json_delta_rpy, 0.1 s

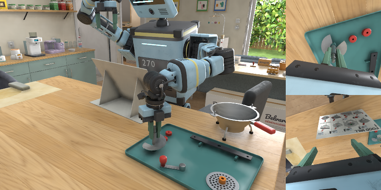R 333 -152 442, 0 0 -100, 0 100 0, 110. L 564 316 71, -1 0 -100, -86 51 1, 16. Base. Camera 1164 715 498, -75 -57 -35, -60 80 0

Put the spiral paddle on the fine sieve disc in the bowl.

{"left": {"position": {"x": -5.6, "y": 3.6, "z": 13.6}, "rotation": {"roll": 0.0, "pitch": 0.0, "yaw": 0.2}, "grip": 0.00}}
